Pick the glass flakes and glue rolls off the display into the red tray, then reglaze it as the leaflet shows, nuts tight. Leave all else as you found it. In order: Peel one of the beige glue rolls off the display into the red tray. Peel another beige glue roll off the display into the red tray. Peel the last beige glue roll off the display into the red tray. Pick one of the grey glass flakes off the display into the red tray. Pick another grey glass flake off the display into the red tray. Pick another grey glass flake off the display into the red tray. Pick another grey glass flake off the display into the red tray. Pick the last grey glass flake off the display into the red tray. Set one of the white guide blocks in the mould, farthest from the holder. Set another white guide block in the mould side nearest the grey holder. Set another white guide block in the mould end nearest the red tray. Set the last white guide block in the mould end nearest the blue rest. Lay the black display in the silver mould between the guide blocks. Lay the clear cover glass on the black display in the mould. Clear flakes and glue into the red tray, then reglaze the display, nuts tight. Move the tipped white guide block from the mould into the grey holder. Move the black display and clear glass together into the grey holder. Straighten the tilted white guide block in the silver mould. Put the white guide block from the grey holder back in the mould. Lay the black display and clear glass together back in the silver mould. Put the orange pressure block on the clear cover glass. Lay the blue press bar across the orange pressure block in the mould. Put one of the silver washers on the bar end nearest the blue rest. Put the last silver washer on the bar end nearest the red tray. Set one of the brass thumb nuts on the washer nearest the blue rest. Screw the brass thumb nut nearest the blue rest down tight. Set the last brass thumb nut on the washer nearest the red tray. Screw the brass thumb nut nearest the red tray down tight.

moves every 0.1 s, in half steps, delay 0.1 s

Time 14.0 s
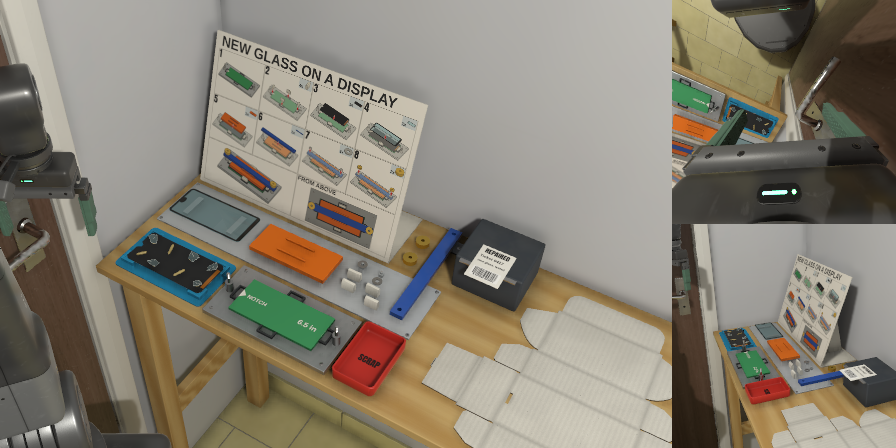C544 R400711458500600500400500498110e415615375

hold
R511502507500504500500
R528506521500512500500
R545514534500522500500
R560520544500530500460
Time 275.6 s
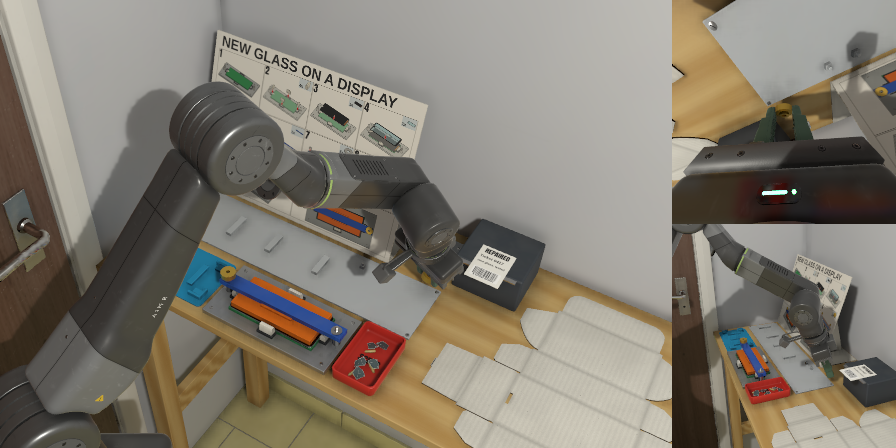C544 R544757481510592538439476575023e472645428

R489490485505522532500
R488492484502520531500
R486496485500520532500
R488498484500522532500
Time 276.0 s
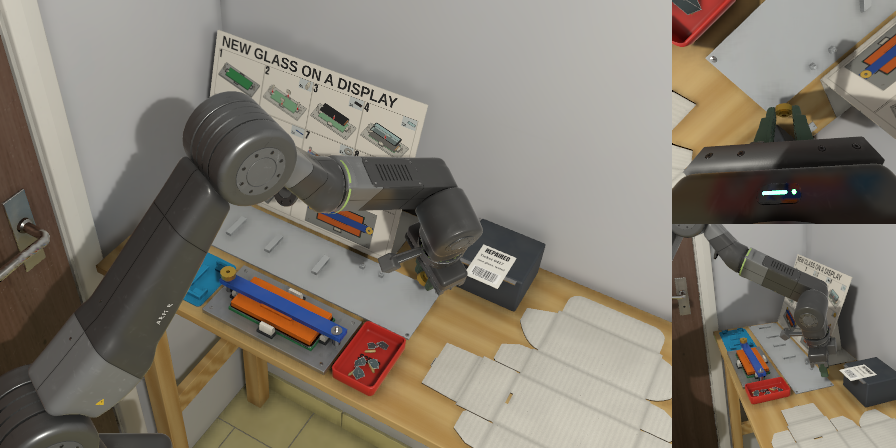C544 R542756477493592539460462583023e476647426

R488498484500522532500
R488496484500520532500
R486498485498520532500
R486500485496520533500
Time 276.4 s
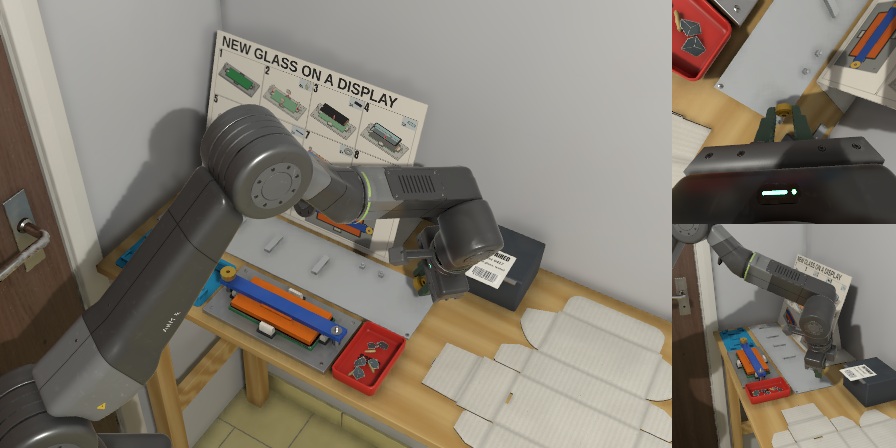C544 R540756474478589541484456588023e480650424

R486500485496520533500
R485502486496520533500
R484502488493520532500
R484502488493518532500
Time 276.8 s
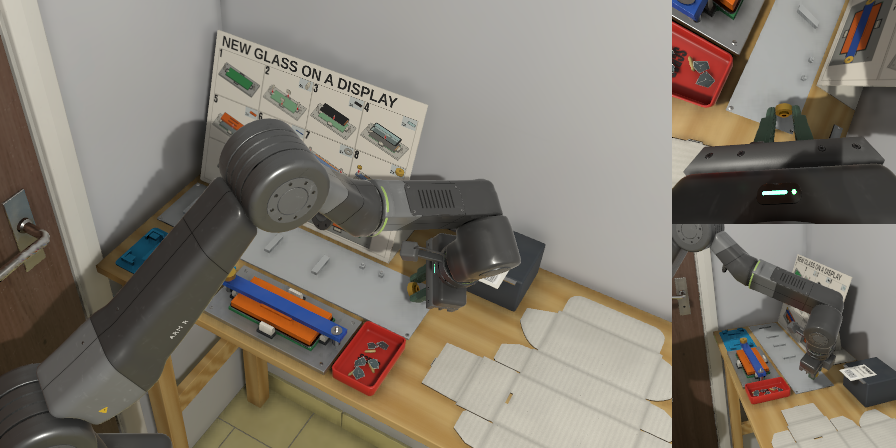C544 R537756471463583542509459591023e485654423

R482504490491518533500
R483504494491518533500
R483506494491516533500
R484508496490516534500
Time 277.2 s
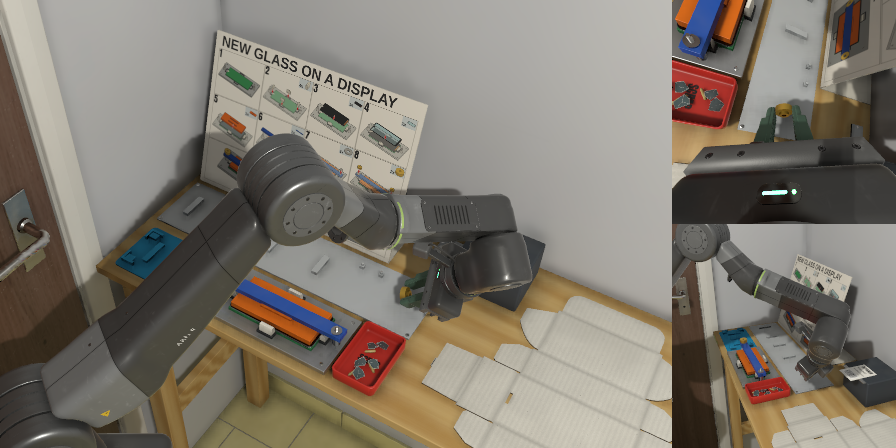C544 R534757470448575542530470590023e490659423

R483508498487516533500
R483508503487516533500
R483508503489514532500
R486508504489512529500
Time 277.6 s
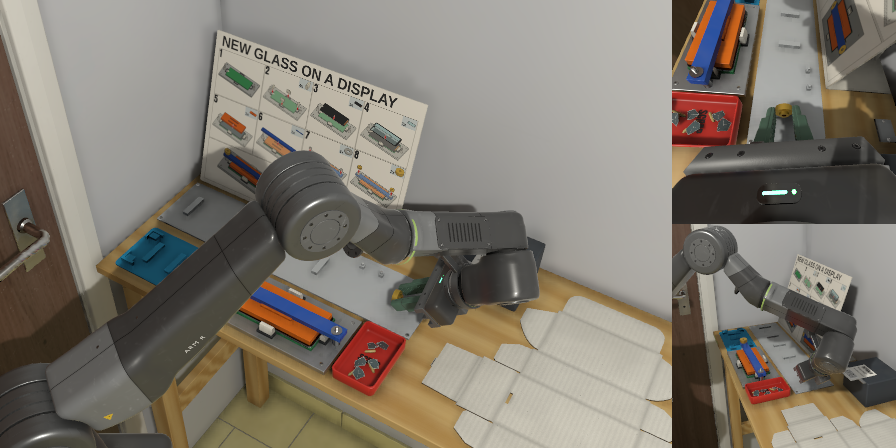C544 R530760470436564542546489588023e495667424

R487506505489510525500
R487508505492506514500
R487508505498502504512
R490504503
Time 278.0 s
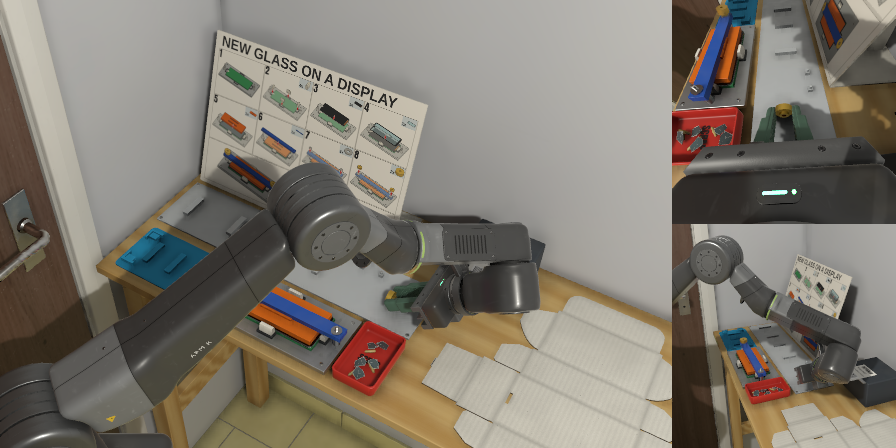C544 R528762472431558542551500586023e496670425

hold
hold
hold
R497500499
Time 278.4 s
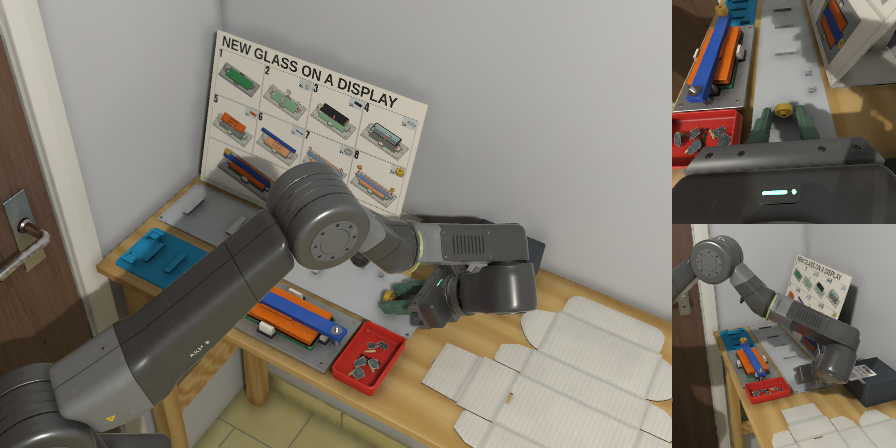C544 R528762472431558542551499586035e496670425

hold
hold
R509488492
R520480486501498497500
R518482487505490485500
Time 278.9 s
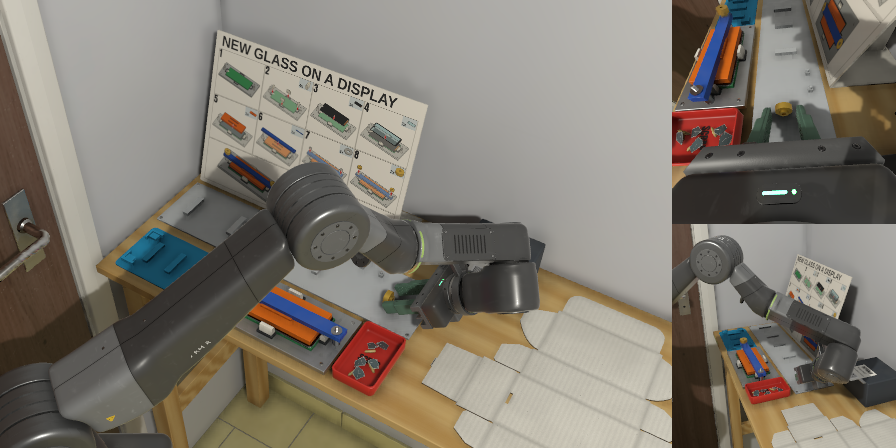C544 R530760470431559542551499586035e497670424

R509490492511480471500
R504492495515472461500
R502490496516466456500
R501490497513464455500
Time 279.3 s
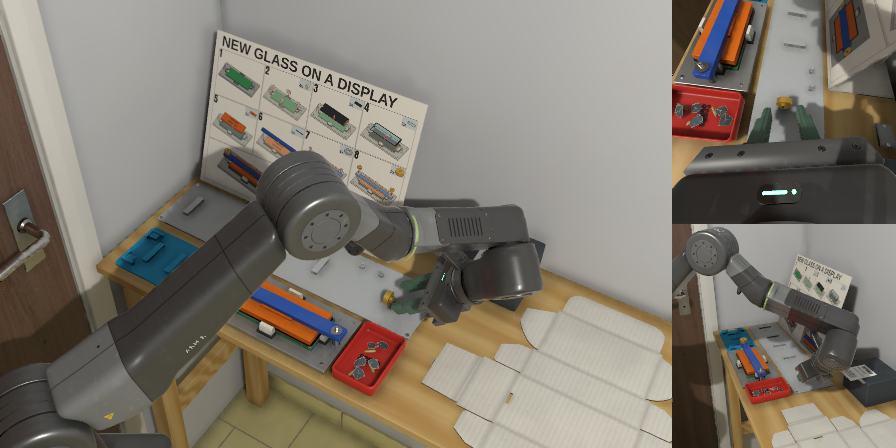C544 R532758469441572536530478593035e492663425

R499490498510462457500
R496492500508460458500
R492494502508458458500
R490494503505456460500
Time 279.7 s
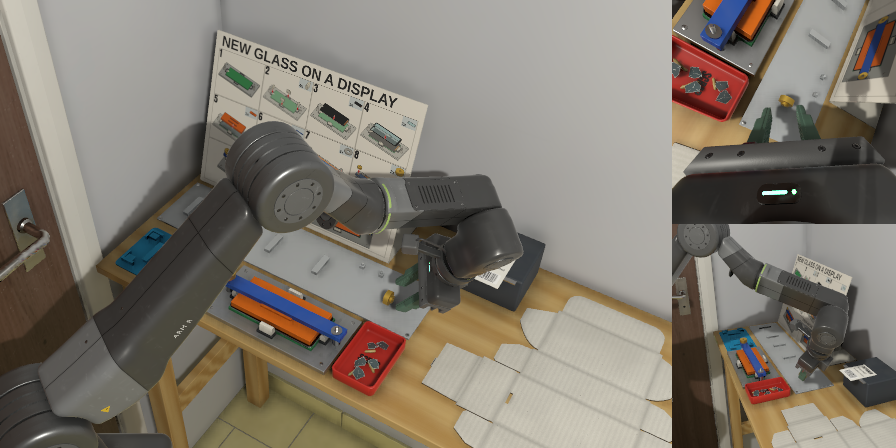C544 R531757470457587526492468594035e483654427

R490494503501456462500
R490496503499454463500
R489498504498452464500
R490498503496452465500
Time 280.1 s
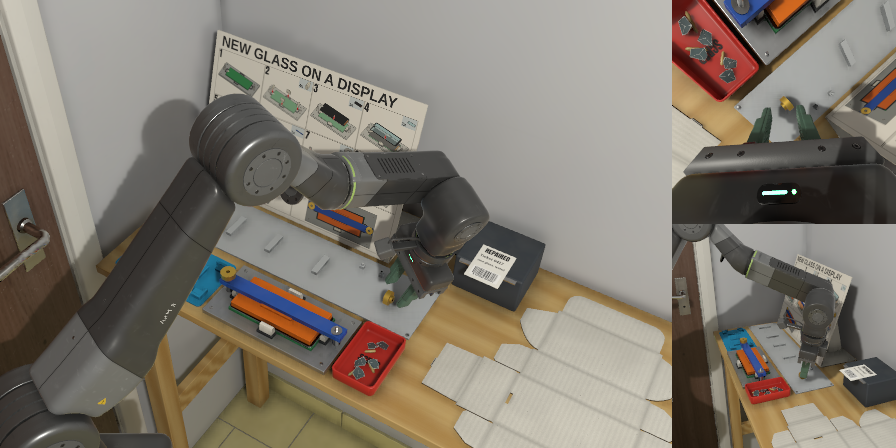C544 R529756471476596514451475584035e473647430

R490498503492452467500
R490498503489452469500
R489498504488452472500
R490498503487450473500
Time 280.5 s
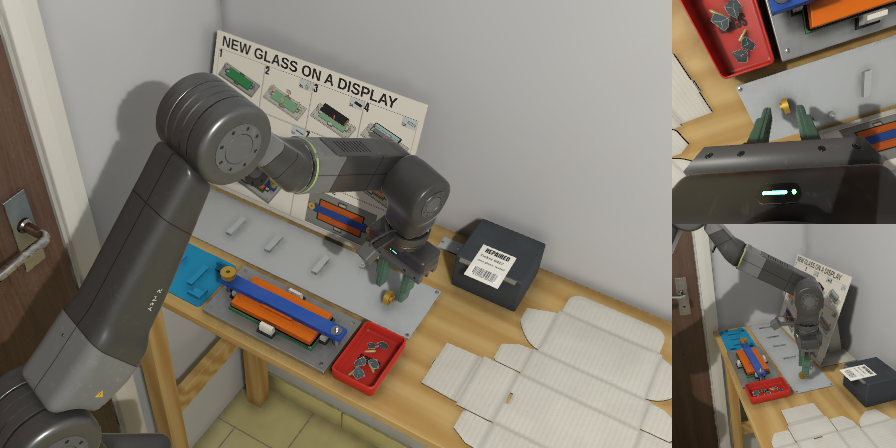C544 R527756472496600502420496560035e465643433

R490498503484450472500
R490498503480450474500
R490498503478452478500
R490498503476452479500
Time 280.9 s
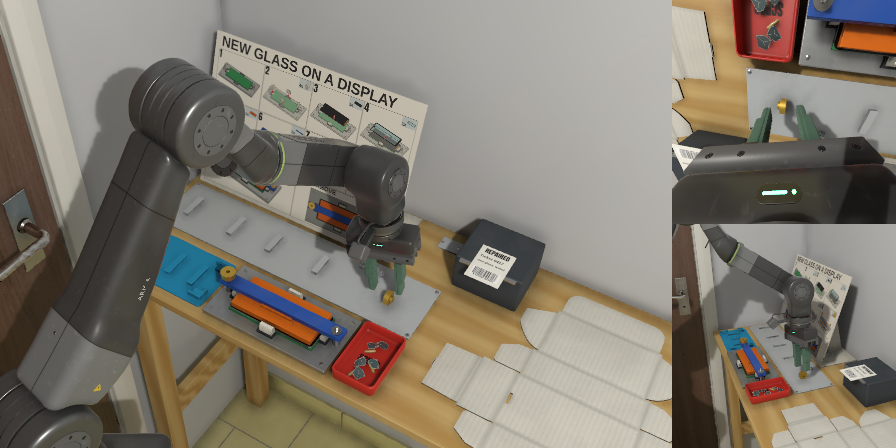C544 R526756473516598490405518525035e458640437

R490498503473452478500
R489498504470454480500
R490500503469454483500
R490500503466456485500
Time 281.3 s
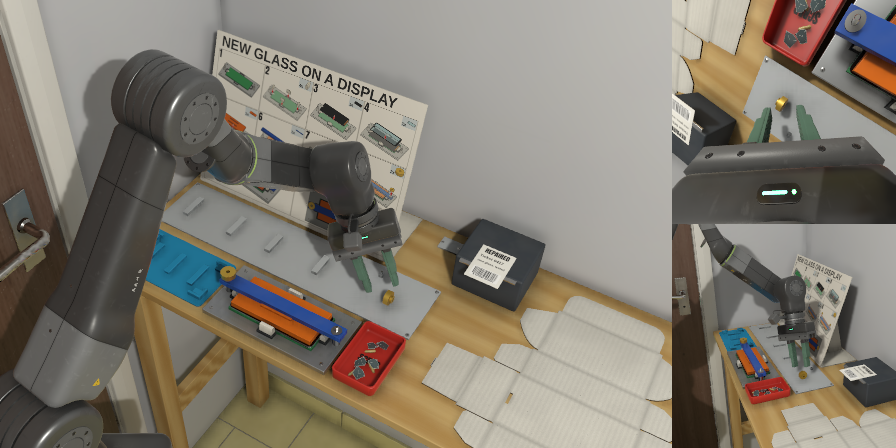C544 R524756474536591479407533484035e453641441

R489500502464458486500
R490500503462458487500
R492500502461458488500
R492504502456460489500
